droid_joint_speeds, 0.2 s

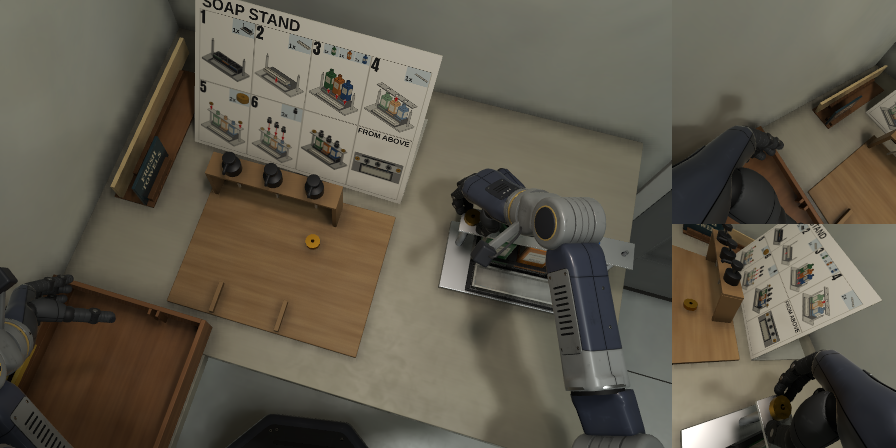R joints 58 52 -72 79 66 -64 -29, 555 -265 142, 0 -1 -100, 79 61 -1, 29, tips 15 24 124, 24 69 125, 6 68 125, -10 39 63, -22 39 58. L joints 39 -8 6 134 22 -98 44, 340 303 197, 36 -56 -75, -44 -81 39, 96, tips 15 12 123, 21 -106 124, 4 -106 125, -13 -107 122, -28 -104 102. Torso joints 670. Base. Camera 173 -94 1072, 35 5 -94, 11 -99 -1

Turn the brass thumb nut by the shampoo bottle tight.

[-0.53, 0.40, 0.26, -1.06, 1.23, -0.74, -2.41, 0.69, 0.000, 0.000, 0.000, 0.000, 0.000, 0.000, 0.000, 0.000, 0.000, 0.000, 0.000, 0.006, 0.000, 0.000, 0.000, 0.00, 0.00, 0.00, 0.00, 0.00, 0.00, 0.00, 0.00, 0.000, 0.000, 0.000, 0.000, 0.000, 0.000, 0.000, 0.000, 0.000, 0.000, 0.000, 0.000, 0.000, 0.000, 0.000, 0.000, 0.000, 0.000, 0.00]
